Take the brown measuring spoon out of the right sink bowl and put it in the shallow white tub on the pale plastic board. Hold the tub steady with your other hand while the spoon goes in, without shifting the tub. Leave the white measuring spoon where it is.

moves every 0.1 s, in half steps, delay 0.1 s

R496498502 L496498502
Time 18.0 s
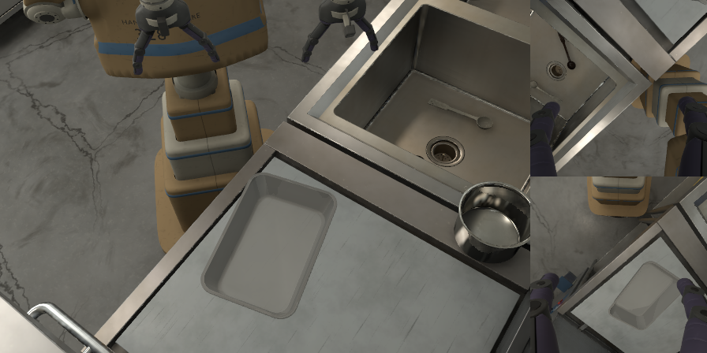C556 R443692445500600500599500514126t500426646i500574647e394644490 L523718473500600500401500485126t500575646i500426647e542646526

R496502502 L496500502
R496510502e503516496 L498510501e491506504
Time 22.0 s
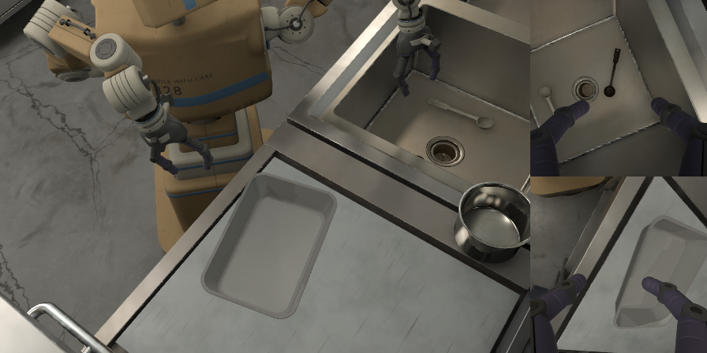C556 R443740415534594491593465487056t500459646i500531647e378689469 L578769492524591466418500443067t500544647i500460647e546710569

R496506451497516481500t500512500i500496500 L540586518t500496500i500501500
R499506452497514481500t500508500i500499500 L520600510t500496500i500498500
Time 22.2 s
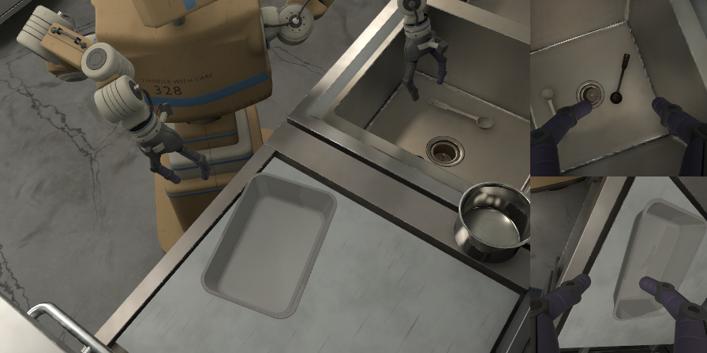C556 R443741410540591488589459482048t500465646i500529647e375691465 L583778494526590464419499441058t500542646i500467646e549716571

R497506453497514481500t500505499i500490498 L506604504t500498500
R496506460496516482500t500503500i500498500 L499602503
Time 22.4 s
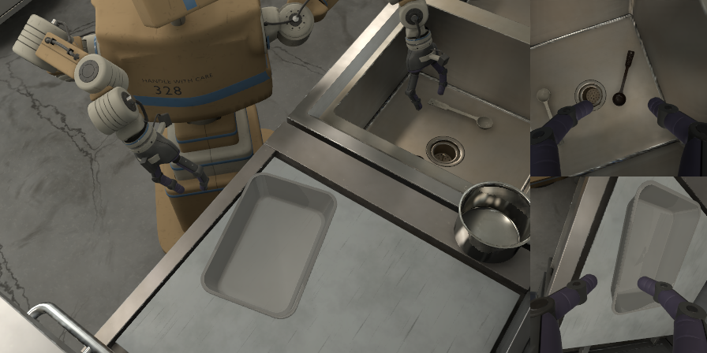C556 R443742403546587485584451477039t500469646i500525646e372693462 L584793494526590464419500441062t500540646i500462647e552721571

R498506463496516482500t500505499i500493498 L496604502
R499508467497514481500t500503500i500503500 L495604503
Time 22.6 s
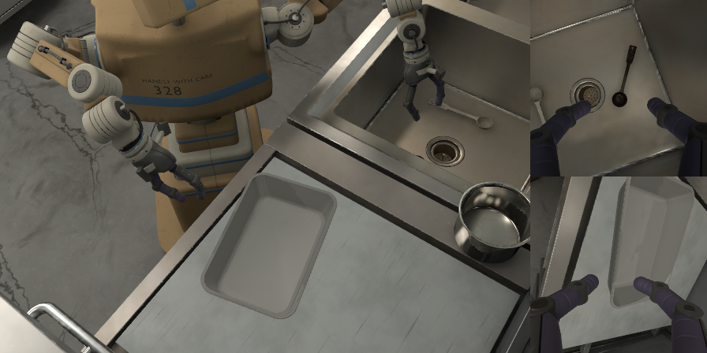C556 R443743400550585481581447474036t500471646i500524646e369694460 L584802494526590464420500441062t500540646i500461647e554725571

R500508469497514481500t500501500 L496604502
R501516466497510486500i500504501 L496602502
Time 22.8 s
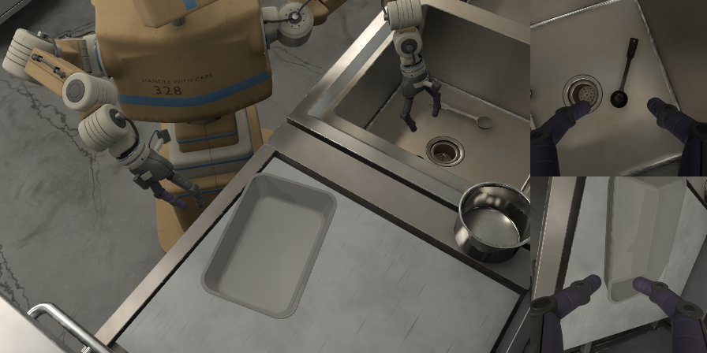C556 R444744396554581478575441470036t500473646i500525646e366696457 L584813494526590465420500441062t500540646i500461647e557729569

R505526460 L497602504
R510534466498502496500 L499594503e525540474
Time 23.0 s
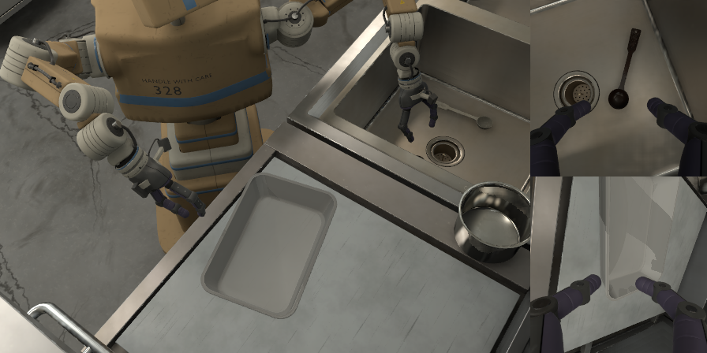C556 R444747392556579477573439469038t500473646i500527646e367699455 L584824494526590465420500441062t500540646i500461647e559733567

R513540480 L499582503e523538473
R510532493 L496560502e517528476
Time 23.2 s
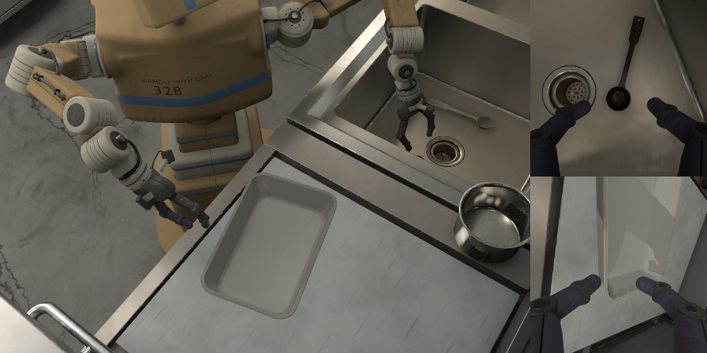C556 R446751389557579476573439469038t500473646i500527646e368702452 L584834494526590465420500440062t500540646i500461647e562737564

R506524499 L496544502
R503514501 L498526501
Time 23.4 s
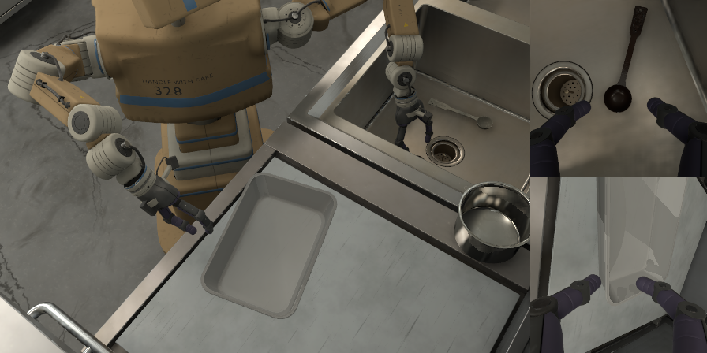C556 R447754388557579476572439469038t500473646i500527646e368704451 L584840494526590465420500441062t500540646i500461647e563739562

L499506503
hold
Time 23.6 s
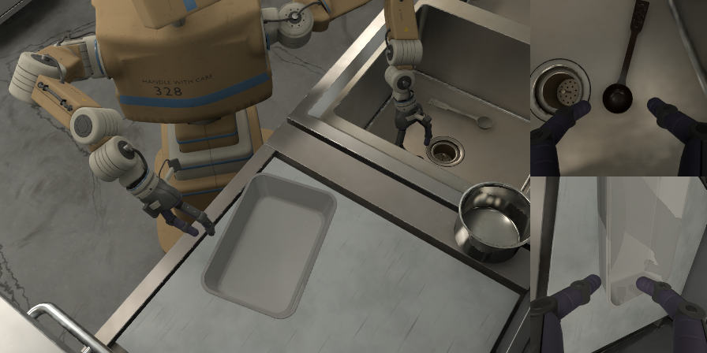C556 R447755388557579476572439469038t500473646i500527646e368704451 L584841494526590464420500441062t500540646i500461647e563740561

hold
hold
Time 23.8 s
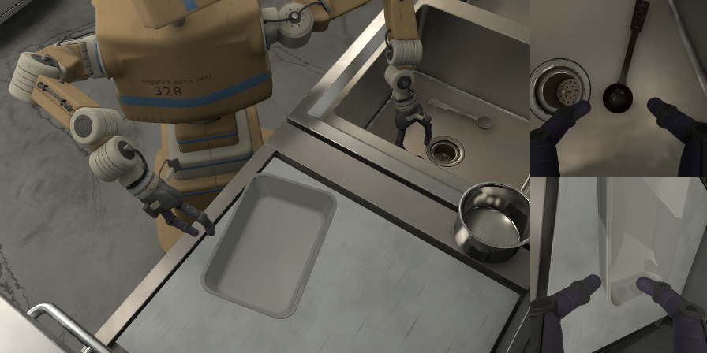C556 R447755388557579476572439469038t500473646i500527646e368704451 L584841494526590464420500440062t500540646i500461647e563740561

hold
L498496501
R495496504 L496494502
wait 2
